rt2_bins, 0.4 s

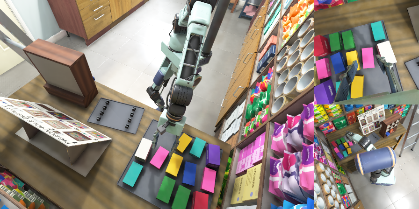R 472 507 963, 29 21 -93, 58 -81 0, 67. Base. Camera 669 684 1656, -35 -46 -82, -85 52 7

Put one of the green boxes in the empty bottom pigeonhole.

0 135 194 119 128 127 128 131 128 128 128
